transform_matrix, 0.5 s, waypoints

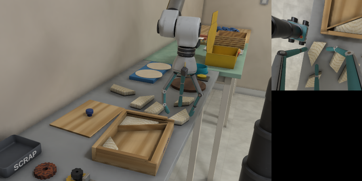R 316 -46 44, 0 0 -100, 97 -26 0, 79, tips 0 -46 200, 40 23 200, -40 23 199. Base. Camera 97 818 463, 39 -84 -37, -90 -43 4
matrix: 0.259 0.966 0.001 0.316 0.966 -0.259 -0.001 -0.046 0.000 0.001 -1.000 0.044; gripper: 0.079; thumb: 0.000 -0.046 0.200; index: 0.040 0.023 0.200; middle: -0.040 0.023 0.199
base: 0.000 0.000 0.000

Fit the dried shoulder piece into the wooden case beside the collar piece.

matrix: 0.260 0.966 0.002 0.317 0.966 -0.260 0.000 -0.047 0.000 0.002 -1.000 0.019; gripper: 0.080
